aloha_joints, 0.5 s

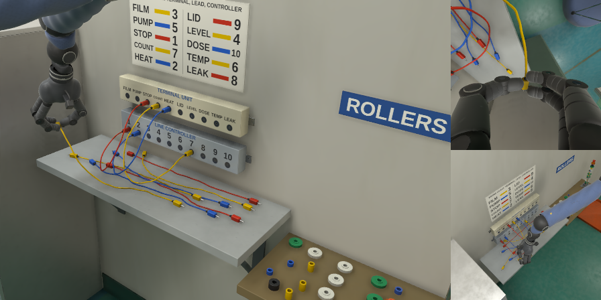R joints 109 25 -115 112 -46 8 12, 698 71 176, 3 37 -93, -97 22 6, 4, tips 0 -15 159, 15 9 161, -15 13 161. Torso joints 726. Base. Camera 162 -1105 697, 66 61 -43, 70 -72 5
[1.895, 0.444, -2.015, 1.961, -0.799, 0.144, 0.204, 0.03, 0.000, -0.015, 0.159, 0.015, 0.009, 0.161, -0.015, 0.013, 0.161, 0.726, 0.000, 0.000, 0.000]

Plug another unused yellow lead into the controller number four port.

[1.909, 0.538, -2.018, 2.064, -0.854, -0.018, 0.521, 0.00, 0.000, -0.002, 0.150, 0.015, -0.002, 0.154, -0.015, 0.002, 0.154, 0.727, 0.000, 0.000, 0.000]
